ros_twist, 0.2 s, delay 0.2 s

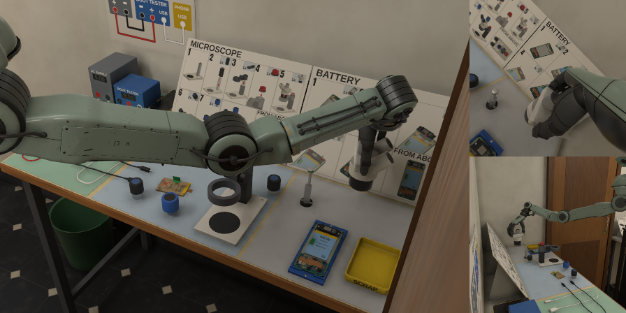R 762 -368 176, 0 0 -100, 90 44 0, 93, tips 20 1 149, 27 113 150, 5 114 150, -16 113 145. Base. Camera -184 -715 863, 63 50 -59, 63 -77 1

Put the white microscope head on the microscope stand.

twist: {linear: {x: 0.000, y: 0.000, z: 0.089}, angular: {x: 0.00, y: 0.00, z: 0.00}}
gripper: {position: 0.078}
thumb: {thumb_x: 0.000, thumb_y: 0.000, thumb_z: 0.000}
index: {index_x: 0.000, index_y: 0.000, index_z: 0.000}
middle: {middle_x: 0.000, middle_y: 0.000, middle_z: 0.000}
ring: {ring_x: 0.000, ring_y: 0.000, ring_z: 0.000}
cmd_vel: {linear: {x: 0.000, y: 0.000}, angular: {z: 0.00}}
